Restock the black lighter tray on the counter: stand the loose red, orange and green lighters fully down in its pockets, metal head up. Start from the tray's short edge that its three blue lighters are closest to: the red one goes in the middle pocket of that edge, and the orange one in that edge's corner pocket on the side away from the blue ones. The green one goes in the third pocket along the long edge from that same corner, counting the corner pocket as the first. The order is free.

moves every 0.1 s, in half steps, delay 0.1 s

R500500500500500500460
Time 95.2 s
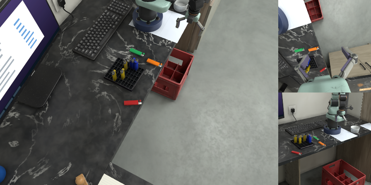C562 R555690429500600500589500455092e526602477

R494504500501494502460
R484510502503486507460
R463524505510468513500
R440538508516450524460
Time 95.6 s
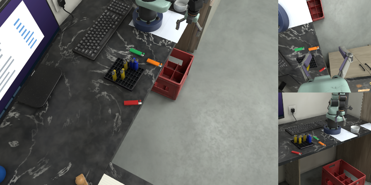C562 R553691430496600502593504463063e526602477

R420552510525432529500
R409560510533420532500
R401566511539416531500
R401568513545414531500
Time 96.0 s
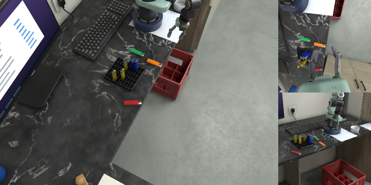C562 R538701431476596513597523507041e531606470

R401570513550416527500
R403572512558418524500
R403576512561422522500
R408582513565426521500
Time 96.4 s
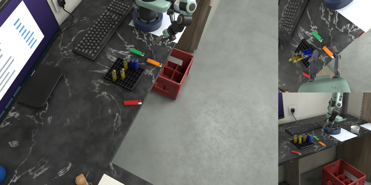C562 R521714433453584525576525559041e541616458

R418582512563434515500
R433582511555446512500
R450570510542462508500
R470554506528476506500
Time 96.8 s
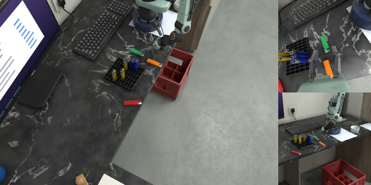C562 R508728435436570532550506587041e550632447

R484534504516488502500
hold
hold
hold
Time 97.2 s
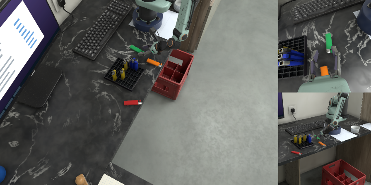C562 R506732436434567534545500589041e551638445

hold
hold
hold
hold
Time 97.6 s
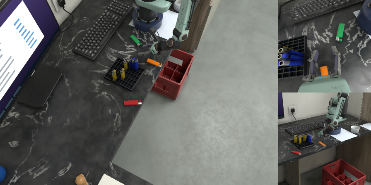C562 R506732436434567534545500589041e551637445

R500492506500504500500e502494506
R499482513500512500500
R494476533499528498500
R491478551499542498500
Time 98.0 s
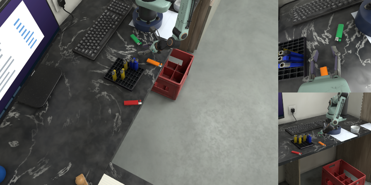C562 R506730438436567538551500586041e550635446

R489494563500546500500
R488510559501544502500
R490520543501532502500
R492522527501520502500
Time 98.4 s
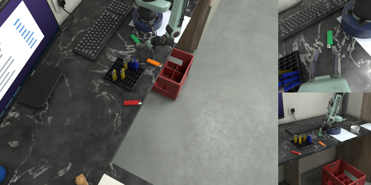C562 R504730448448567552571500571041e543633442

hold
hold
R500502500
hold
hold
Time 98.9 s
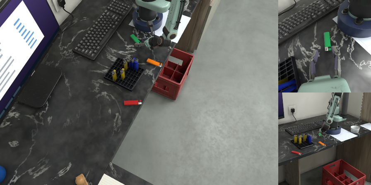C562 R504732449449567555574500568041e542635441

R498496510500508500500
R493492520500516500500
R492496527502520499500
R491504525502518499500
R494508518
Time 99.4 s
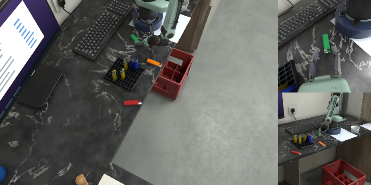C562 R503731453454567559579500561041e538634440

hold
hold
hold
R499512503
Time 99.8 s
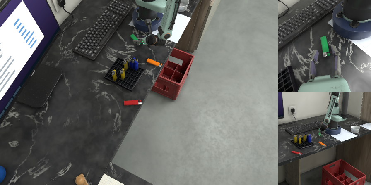C562 R502732454456566561581500559041e537634439

R496522506498500501500
R496530506
R496532506
R497526503
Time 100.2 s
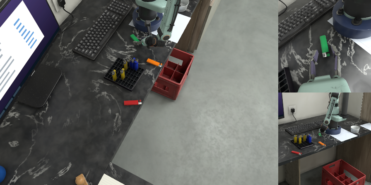C562 R502737455456567560581500559041e538638437

R497518503
hold
hold
R500502500
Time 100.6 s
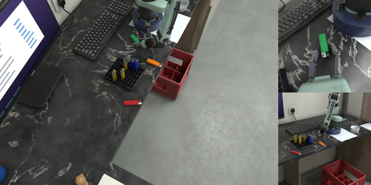C562 R501739456456567560581500559041e537640436

R500500500499502498460
hold
R500500500
R500500500500500500500
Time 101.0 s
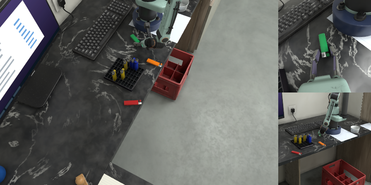C562 R501739456457567560581500558022e537640436

hold
hold
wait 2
R502494499494506507500
R505486496486512514500
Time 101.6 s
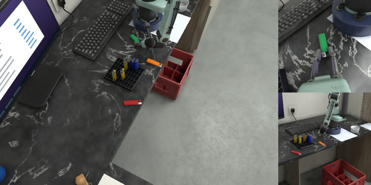C562 R501739455457567560582501558022e537640436

R516472482473526529500
R530460468463538541500
R545454447452550550500
R554452432445556555500
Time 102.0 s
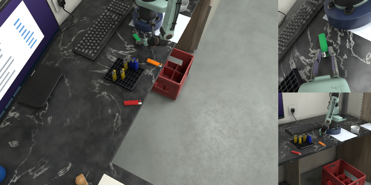C562 R506733451454569555588529538022e538633440

R557454420441558555500
R554458412440558553500
R548462408439560551500
R541464405436560550500
